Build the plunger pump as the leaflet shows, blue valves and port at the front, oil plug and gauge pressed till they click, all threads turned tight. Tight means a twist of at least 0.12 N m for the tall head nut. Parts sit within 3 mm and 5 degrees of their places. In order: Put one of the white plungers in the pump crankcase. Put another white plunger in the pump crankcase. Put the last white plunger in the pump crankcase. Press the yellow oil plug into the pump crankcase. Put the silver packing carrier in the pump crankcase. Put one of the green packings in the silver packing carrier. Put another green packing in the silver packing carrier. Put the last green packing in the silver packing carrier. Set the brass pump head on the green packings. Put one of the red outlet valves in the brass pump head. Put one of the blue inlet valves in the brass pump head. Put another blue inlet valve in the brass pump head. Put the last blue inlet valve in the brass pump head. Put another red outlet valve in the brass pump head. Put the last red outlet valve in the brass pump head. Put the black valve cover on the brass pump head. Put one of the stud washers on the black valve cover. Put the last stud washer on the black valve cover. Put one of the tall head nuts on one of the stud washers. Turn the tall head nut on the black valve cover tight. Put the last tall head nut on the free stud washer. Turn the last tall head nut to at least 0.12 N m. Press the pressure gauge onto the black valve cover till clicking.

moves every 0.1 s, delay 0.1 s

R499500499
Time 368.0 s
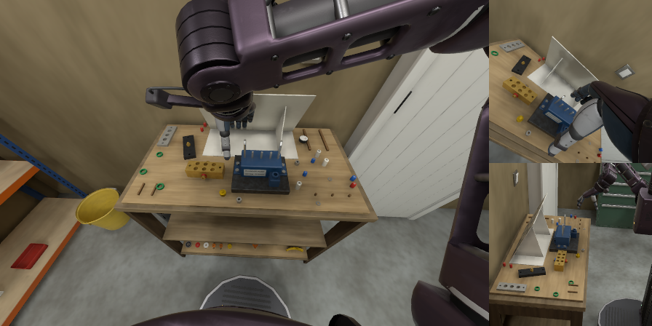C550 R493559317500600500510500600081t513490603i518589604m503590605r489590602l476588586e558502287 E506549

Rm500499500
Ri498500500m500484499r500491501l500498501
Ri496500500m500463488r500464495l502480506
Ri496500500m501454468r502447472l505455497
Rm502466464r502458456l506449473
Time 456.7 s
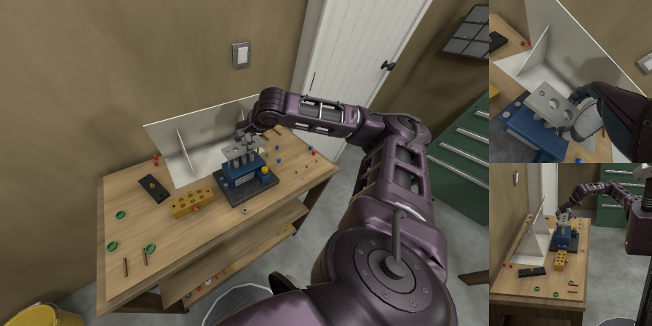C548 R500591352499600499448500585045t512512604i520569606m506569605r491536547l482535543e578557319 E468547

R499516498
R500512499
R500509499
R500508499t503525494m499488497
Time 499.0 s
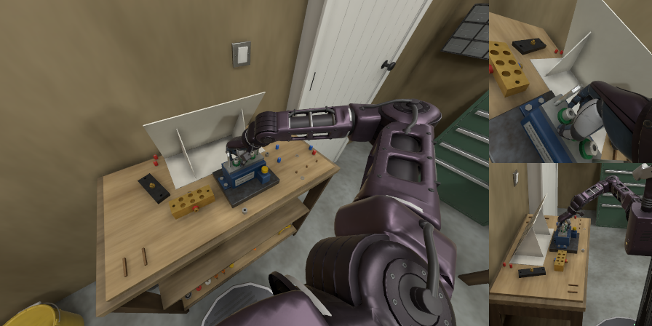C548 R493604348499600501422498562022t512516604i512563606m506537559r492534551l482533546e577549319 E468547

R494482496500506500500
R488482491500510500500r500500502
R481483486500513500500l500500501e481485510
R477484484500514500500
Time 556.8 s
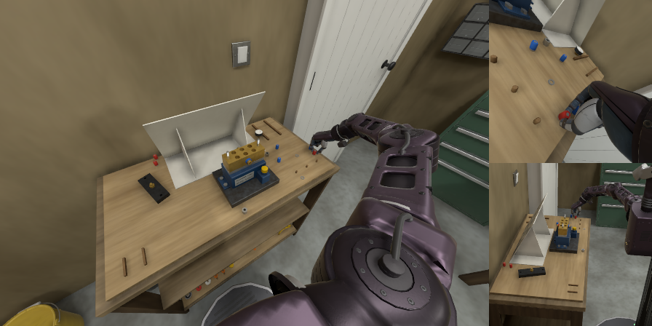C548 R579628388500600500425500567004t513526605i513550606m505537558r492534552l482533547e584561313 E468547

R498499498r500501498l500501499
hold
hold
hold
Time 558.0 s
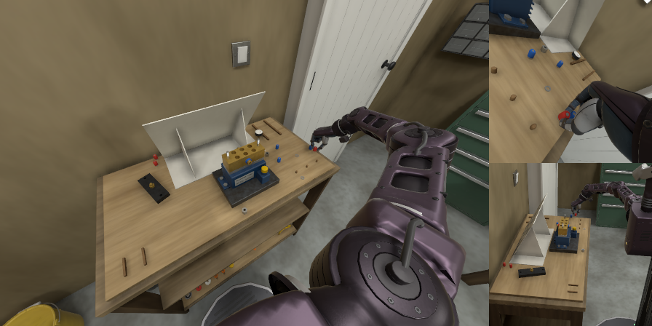C548 R577620387500600500425500567005t513526605i513550606m505537556r492534550l482534546e588558309 E468547

R463458486500499500500
R461457486
R461457486500499500500
R462458486
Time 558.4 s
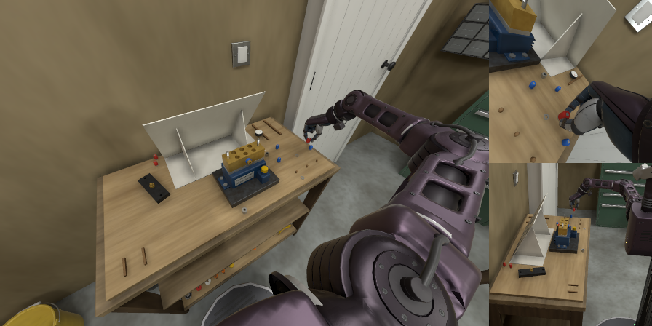C548 R561601381500600500425500566005t513526605i513550606m505537556r492534550l482534546e595556302 E468547

R461458485499499501500
R458462484499498501500
R455467483
R451476482500499500500
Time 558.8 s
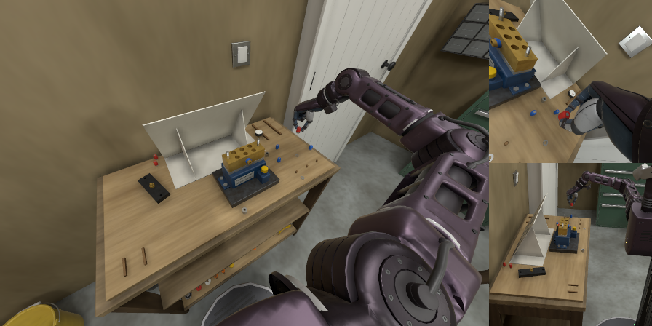C548 R547587375500600500424500565005t513526605i513550606m505537556r492534550l482534546e594554303 E468547

R448485481500499500500
R445493480
R446498480
R446502480500499501500
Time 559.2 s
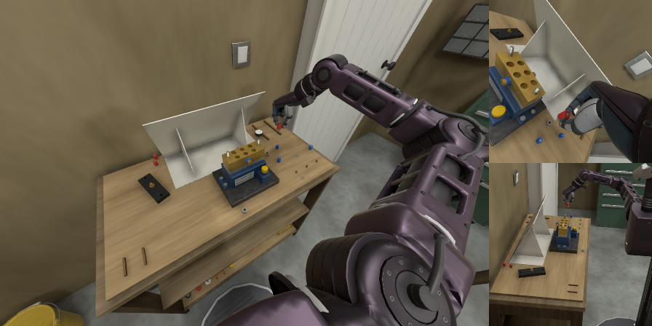C548 R527580368500600500423500564005t513526605i513550606m505537556r492534550l482534546e590552308 E468547

R450506481500498501500
R463511485
R477516490e492499507
R489515495e496499503
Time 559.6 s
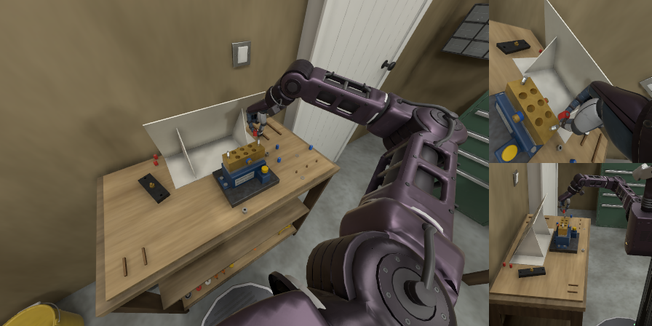C548 R508582360500600500422500562005t513526605i513550606m505537556r492534550l482534546e584551314 E468547

R496510498
R499507499
R500506499
R500505499
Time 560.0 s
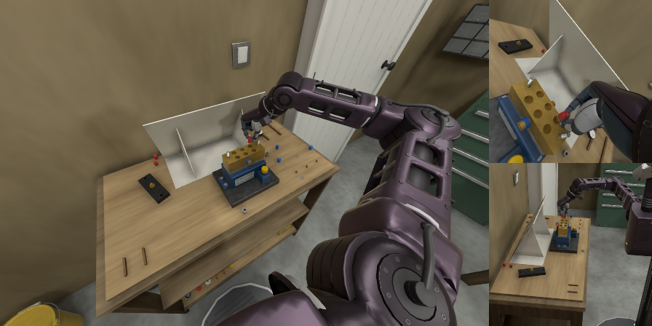C548 R505587359500600500422500562005t513526605i513550606m505537556r492534550l482534546e583551315 E468547

R500503499
R499501499
R499500499
hold
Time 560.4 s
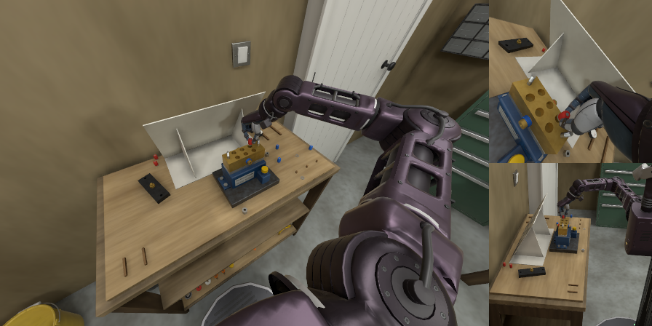C548 R505589359500600500422500562005t513526605i513550606m505537556r492534550l482534546e583551315 E468547

hold
hold
hold
R500500500
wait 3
R499503501499500499500
R499506502497500499500t499506498r500501499l500500499
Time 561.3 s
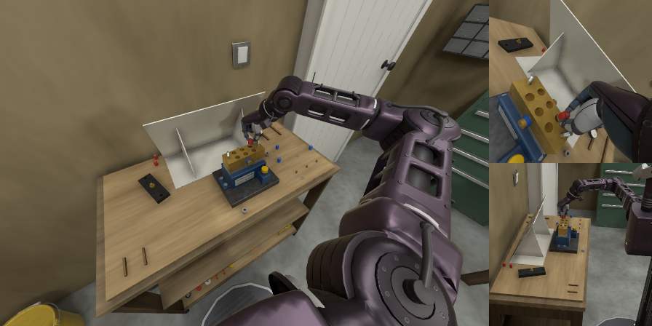C548 R505589359500600500422500562005t513526605i513550606m505537556r492534550l482534546e583551315 E468547

R499505502498500499500
hold
R499503499
R499504499
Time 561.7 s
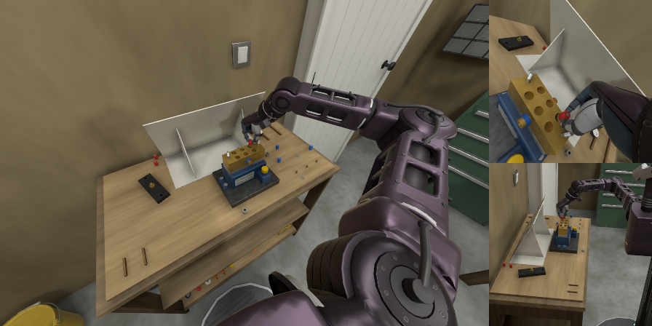C548 R505591360501600498422502562004t512526604i513550606m505537556r492535549l482534545e582552315 E468547

R499504499
R500503499
hold
hold
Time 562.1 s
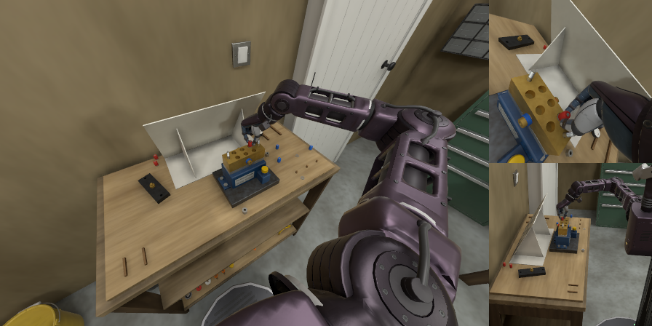C548 R505593360501600498422502562004t512526604i513550606m505537556r492535549l482534545e582552316 E468547

hold
R499503499
R499505499
R499504499t501506499
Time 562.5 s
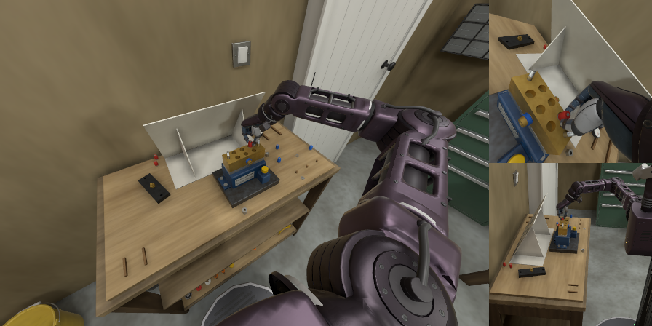C548 R505593360501600498422502562004t512526604i513550606m505537556r492535549l482534545e582552316 E468547

hold
R500501499
hold
hold
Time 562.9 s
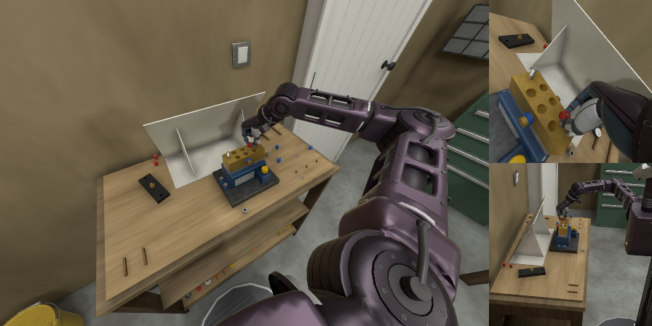C548 R505594360501600498422502562005t513526605i513549606m505537556r492535549l482534545e582552316 E468547

Rt500503499i500497499
R500500499t500500499i500499500
Rt500498500i500502500
Rt500496500i499504500
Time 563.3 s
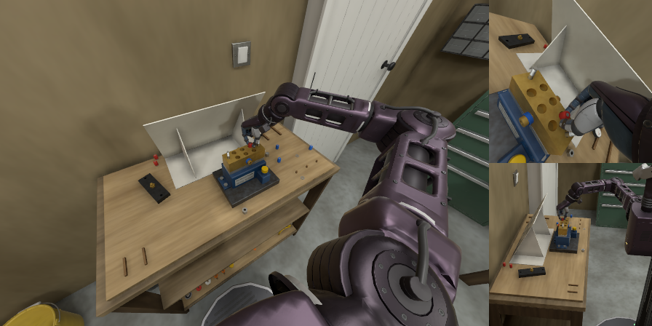C548 R505594360501600498422502562006t513525604i513550606m505537556r492535549l482534545e582552316 E468547

Rt500494500i499509499m500500502r500500501l500500501
Rt500496500r500498503l501499502
Rt500499500i500504500l501498503
R499494499t500499500i500502500m500500502r500499503
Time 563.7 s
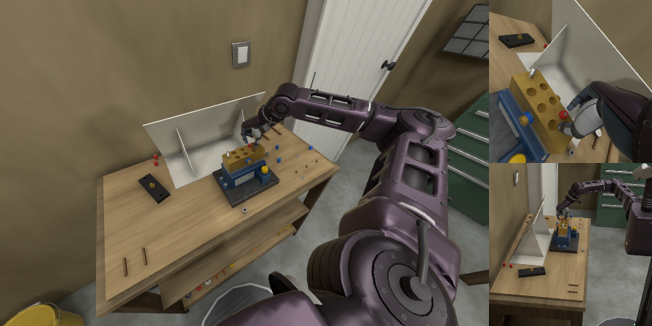C548 R505594360501600498422502562015t512520604i512558605m505537558r492534551l482533546e582552315 E468547

R500484500500501500500t501500500
R509477504500502500500t501500500m500500502r500500502l500500501
R525476512500504500500t500501500m500500502r500500502
R540481518500506500500t499500500
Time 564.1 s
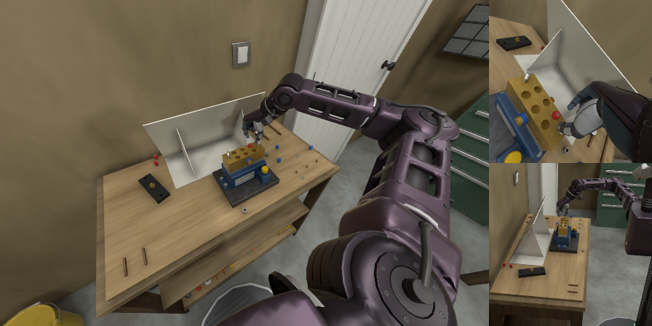C548 R510587363501600498424502565015t513520604i512559605m506537560r492533554l482532548e584551314 E468547

R548487522501507500500i500499500m500500502l500501501
R551494523501507500500
R552499524500507499500r500500501
R551506523500507499500l500500501
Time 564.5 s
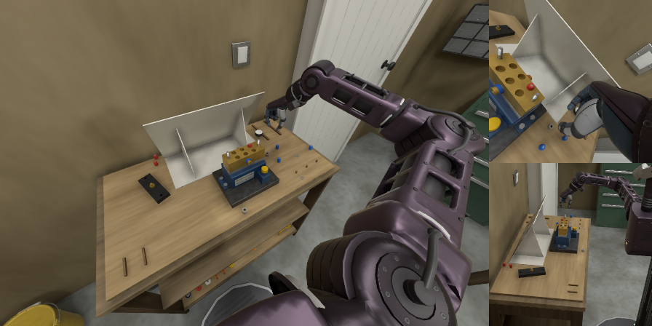C548 R528583371500600498429501571015t512520604i512559605m506536562r492533555l482533549e589552309 E468547

R550512523501507499500
R548520522501507500500
R546527521501508500500
R543532519501508499500
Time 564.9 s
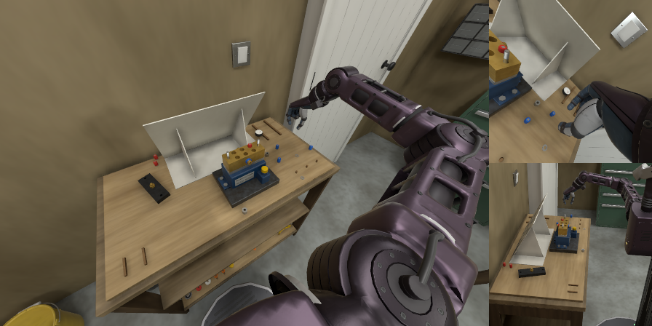C548 R548590381499600498437501577015t512520604i513559605m506536562r492533556l482532550e592554306 E468547

R541534518501507499500
R540535518501507499500
R540536519501507499500
R538536518501507500500
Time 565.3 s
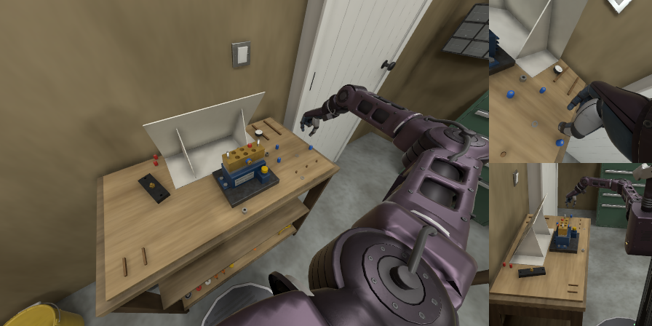C548 R565604389500600499445501584015t512520604i513559605m506536562r492533556l482532550e592556305 E468547

R534534515501506500500
R524529511501505499500e488506514
R512522505501504499500e491505510
R503514502e495501506
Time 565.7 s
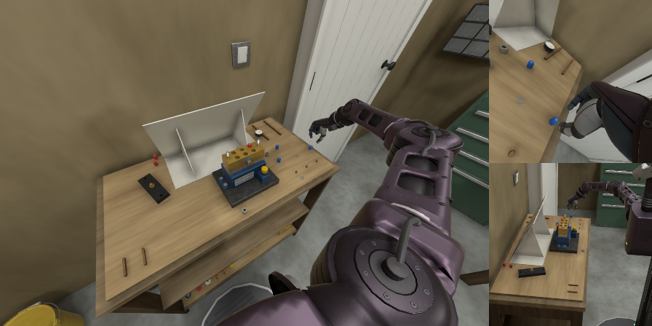C548 R578617395500600500452500588015t512520604i513559605m506536562r492533556l482532550e587558310 E468547

R499508499e496503503
Re499501502
R499501498
hold
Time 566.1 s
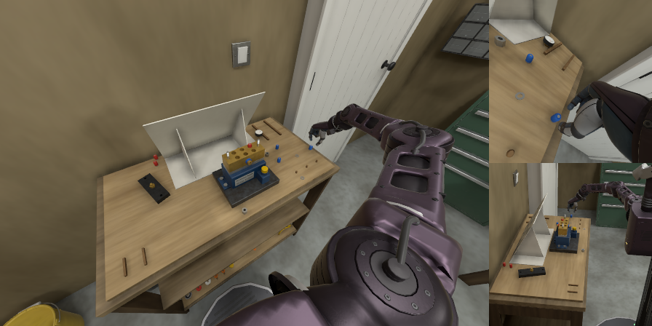C548 R578620395500600500453500588015t512520604i513559605m506536562r492533556l482532550e586559312 E468547

hold
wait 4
R498498498
hold
hold
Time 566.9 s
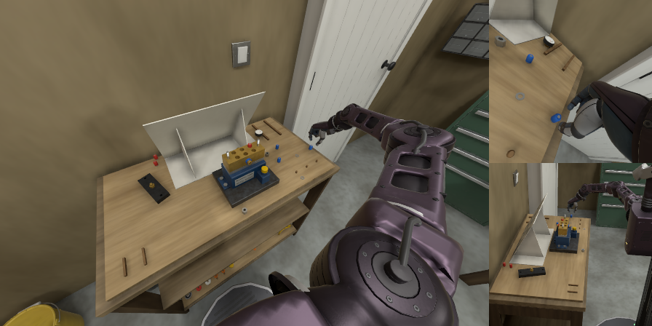C548 R578620395500600500453500588015t512520604i513559605m506536562r492533556l482532550e586559312 E468547

hold
R498507500t500503500i500498500r500500499
R496514500t501506499i501495499m500500498r500500498l500501498
R496517500t500503500i500498500m499500500r500501500l501500500
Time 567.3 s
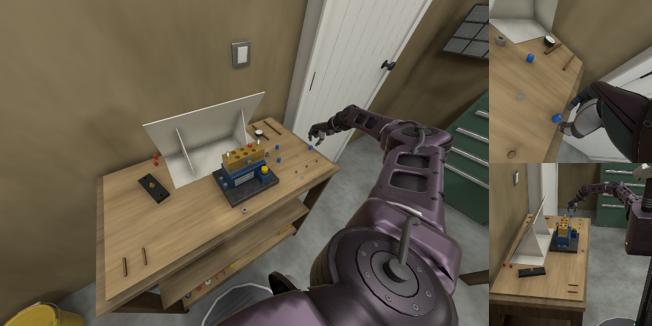C548 R578622396500600500453500588013t512521604i513558605m506536562r492533555l482533550e586559312 E468547

R497516499t500504499i500496499m500500499r500501499l500500499
R499510499t500502501i500498501m500500501r500500501l500500501
R499504499t500503501i500497501m500500501
Rt500503501i500497501
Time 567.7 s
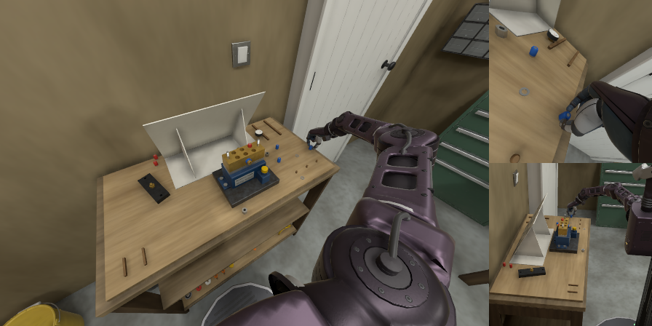C548 R577628396500600500453500588007t513526605i513554606m505536562r492534555l482533550e584561314 E468547

Rt500505500i500494500
Rt500501500i501493500
Rt500506498i501494498
Rt501508497i501493497m500500498r500500498l500500498
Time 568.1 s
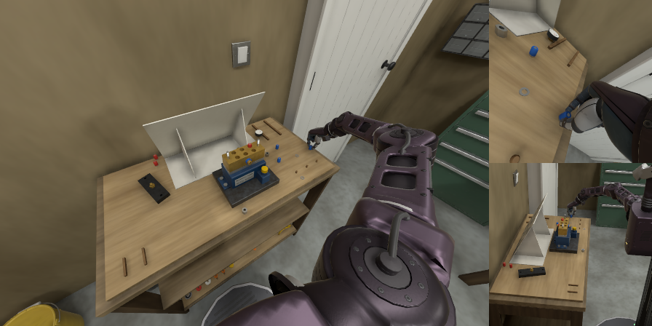C548 R577628396500600500453500588005t512526605i513551607m505536562r492534555l482533550e584561314 E468547

Rt501510497i501495497m500500497
R499499498t501508498r500500497l501500498
Ri501494498m500500497l501501498
Ri501493498r500500498
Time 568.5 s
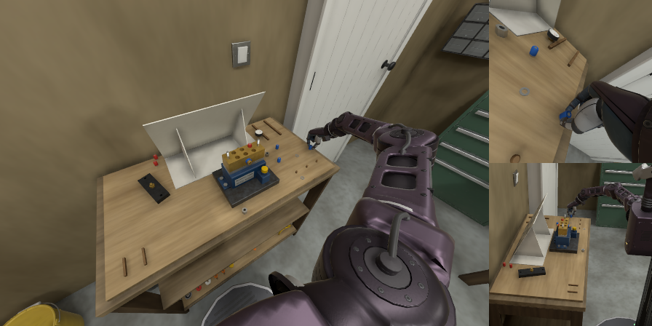C548 R577628395500600500453500588003t513528605i513552605m505537559r492534553l482533547e584561314 E468547

R499494499
R499485499m500500498r500501498l500500498
R495477496500499500500
R488473492500496500500
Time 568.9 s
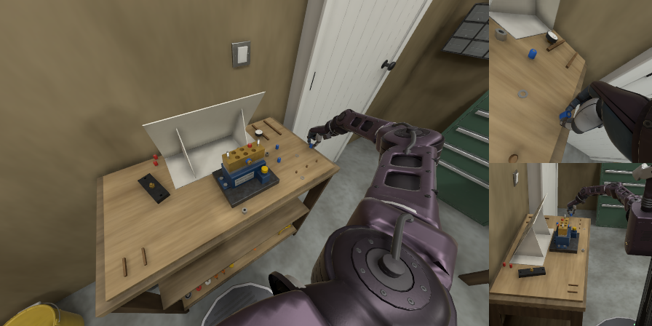C548 R577624395500600500453500588004t513528605i513551605m505537557r492534551l482534546e585560313 E468547

R481470488500493500500
R474466484499491500500
R469463482499489500500
R467460481500488500500
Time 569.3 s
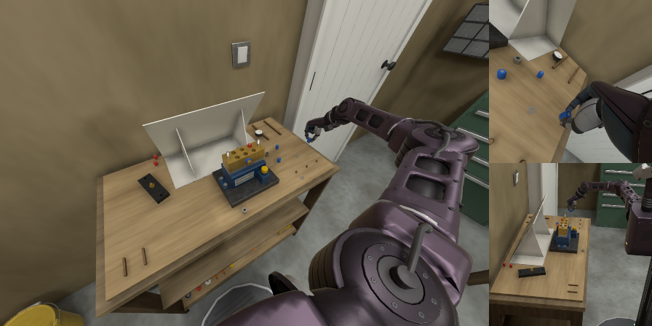C548 R569612391500600500444500583004t513528605i513551605m505537556r492535550l482534545e590557308 E468547

R466459480500488500500
R465459479500488501500
R465461479499488501500
R464461479499487500500
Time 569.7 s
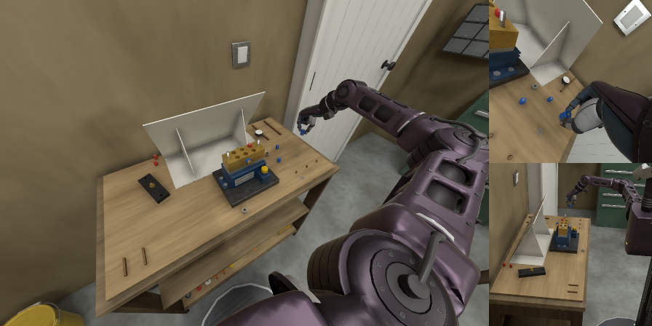C548 R556595383500600501431500572004t513528605i513551605m505537556r492535550l482534545e593555304 E468547

R461464478499486500500
R458470476499486500500
R455479474499487501500
R453488472499488501500
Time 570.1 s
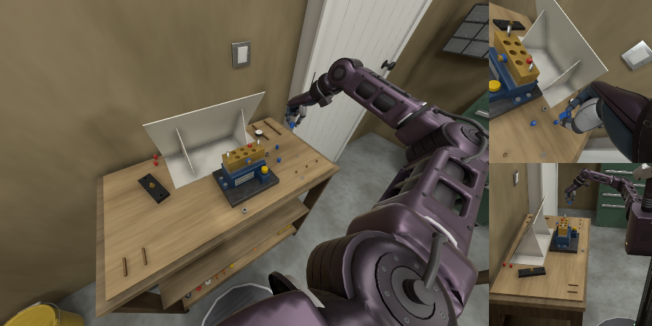C548 R540582373501600500419500558004t513528605i513551605m505537556r492535550l482534545e592553305 E468547

R451495471499488501500
R451499471500488500500
R453502473500487500500e489495511
R456505474499487501500e488494511
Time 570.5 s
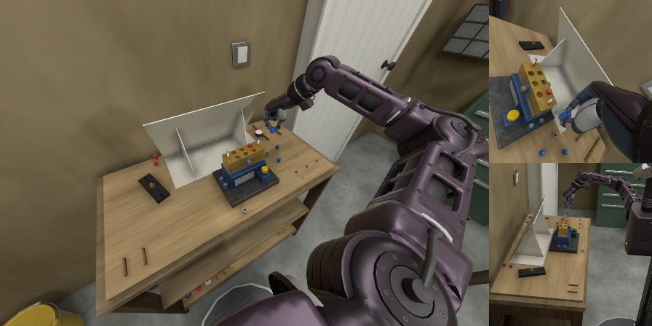C548 R521580362501600501410500544004t513528605i513551605m505537556r492535550l482534545e589552308 E468547

R464509478499490501500
R478514486500494500500
R489516493500497500500
R496512497
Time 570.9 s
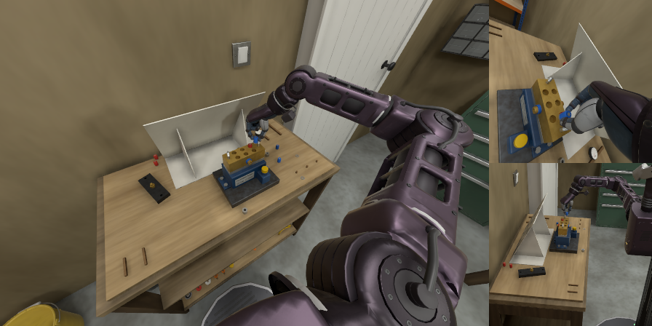C548 R509585354501600500405501532004t513528605i513551605m505537556r492535550l482534545e586551312 E468547

R499508499
R499507499
R499506499
R499504499
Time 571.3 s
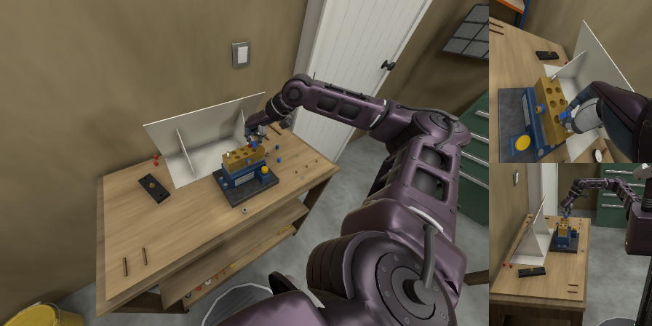C548 R508588354500600500405500532004t513528605i513551605m505537556r492535550l482534545e586552312 E468547

hold
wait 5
R500500500
hold
hold
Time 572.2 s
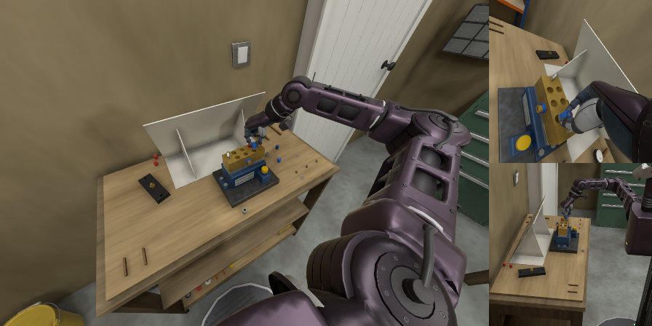C548 R508589354500600500405500532004t513528605i513551605m505537556r492535550l482534545e586552312 E468547

hold
R499503499
R500507499
R500508499
R500506499
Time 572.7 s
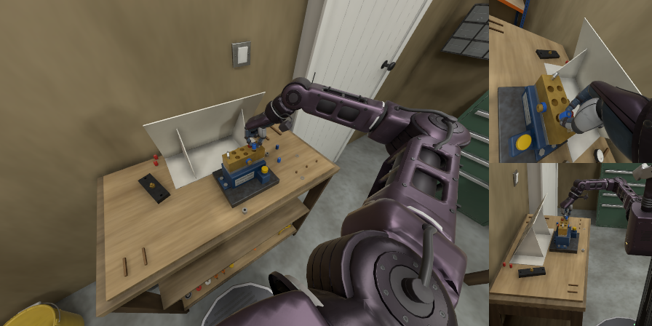C548 R508591354500600500405500532004t513528605i513551605m505537556r492535550l482534545e586553312 E468547

R499503499
R499502499
hold
hold
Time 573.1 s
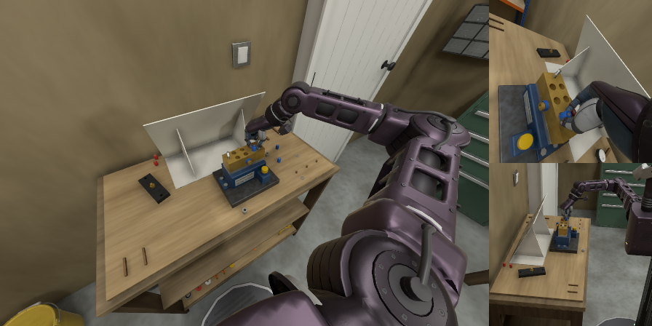C548 R508593354500600500405500532003t513528605i513552605m505537556r492535550l482534545e586553312 E468547

hold
R500503499
R500506499t502507498i500494498r499501499
R500505499
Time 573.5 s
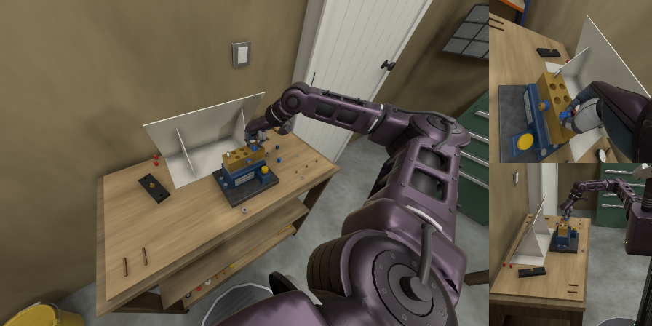C548 R508593354500600500405500532003t513528605i513552605m505537556r492535550l482534545e586553312 E468547

hold
R499501500
hold
hold
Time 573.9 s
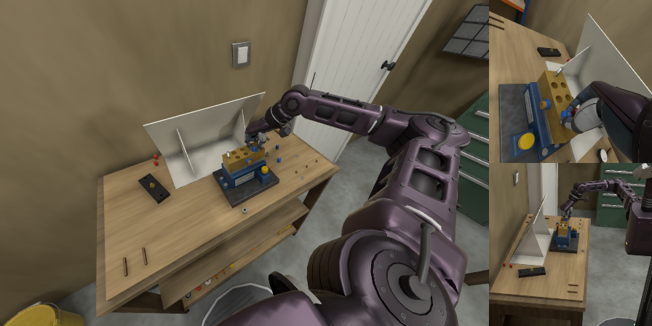C548 R508594354500600500405500532003t514528605i513552605m505537556r491535549l482534545e586553312 E468547

Rt500503499i500497499
R500500499t500501500i500501500
Rt500498500i500502500
R499500500t500496500i500504500
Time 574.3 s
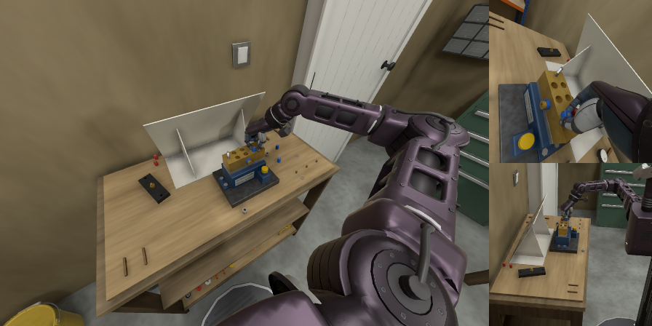C548 R509594354500600500405500532004t514528605i513552605m505537556r491535549l482534545e586553312 E468547

Rt500493500i500505500m500500502r500500501l500500501
Rt499495500i499506500m500501503r500499504l500499502
Ri499506501m500501503l500498503
R499494499t499498500i499506501m500500502r500499504
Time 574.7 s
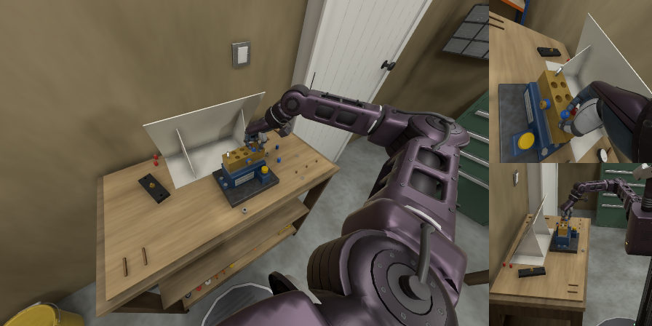C548 R508594354500600500405500532012t514522605i513557605m505537558r491535551l482533546e586553312 E468547

R500484500i500505500m500500502l500500501
R507476505500499500500i500499500m500500502l501500501
R520474514500498500500r500500501l501500501
R532482522500497500500i500497500m500500501
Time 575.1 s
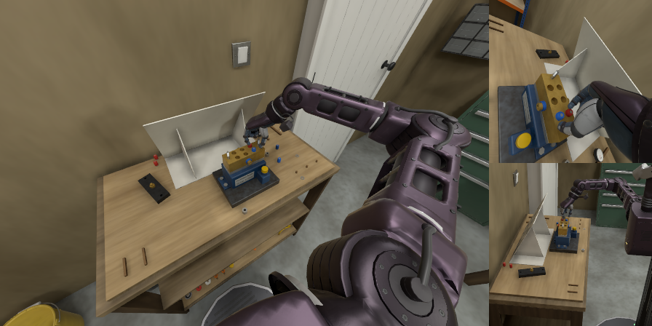C548 R510589355500600500405500532017t513520605i512562605m505537561r491534555l482532548e586553312 E468547

R540499526500496500500m500500501l500500501
R538519526500496500500
R531537521500497500500i500499500l500501501
R526547517500497499500
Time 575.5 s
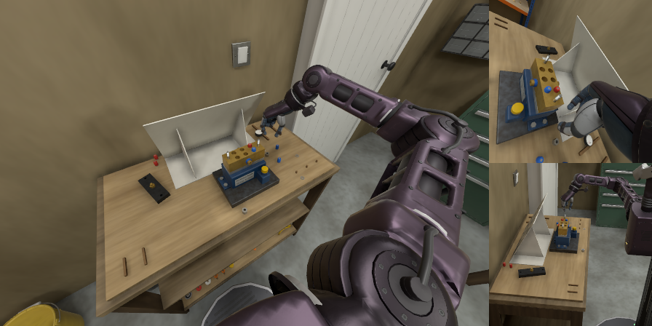C548 R524588365499600500404499527016t513520605i512559605m505537562r491534555l482532549e588553310 E468547

R524550515501497499500
R521548514501497499500
R518545512501497500500
R513538509
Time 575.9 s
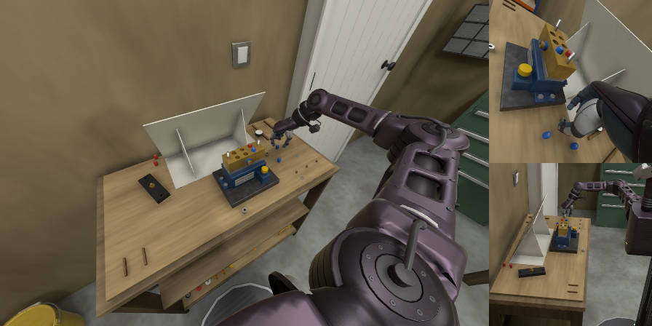C548 R534607372500600499403500523015t513520605i513559606m505537562r491534555l482533550e587557311 E468547

R507527504500499500500e494503507
R501515501
R499506499
R500503499
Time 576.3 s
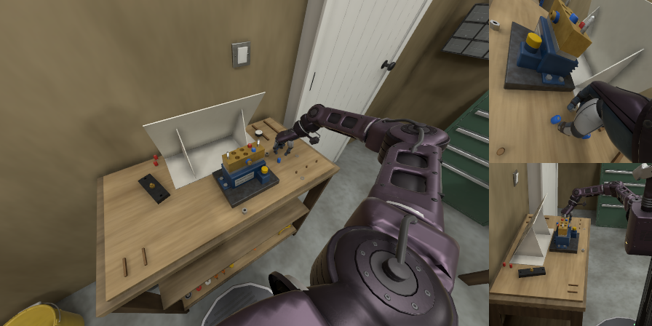C548 R538620375499600499402499520015t513520605i513559606m505537562r491534555l482533550e584559313 E468547

R500501499
hold
hold
hold
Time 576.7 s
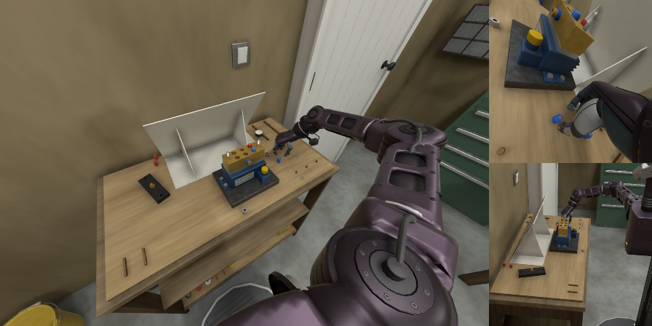C548 R538621375500600499402500520015t513520605i513559606m505537562r491534555l482533550e584559314 E468547

R499506499t500502500i500498500
R499514499501500499500
R498518499t500501500
R498516499t500505500i500494500
R499510499t500505500
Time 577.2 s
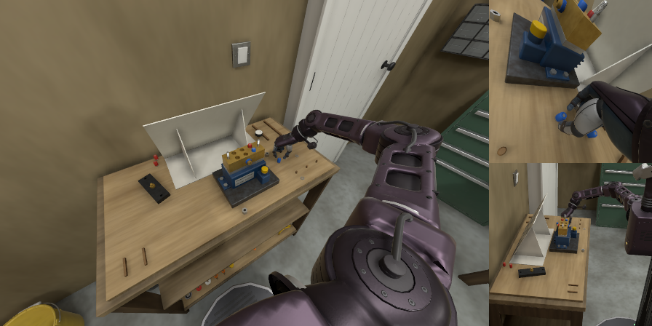C548 R538626375500600500402500521013t513522605i513557606m505537562r491534555l482533550e583560314 E468547

Rt500505500i501494500
Rt500506500i501494500
Ri500498500
Rt500504498i500494498
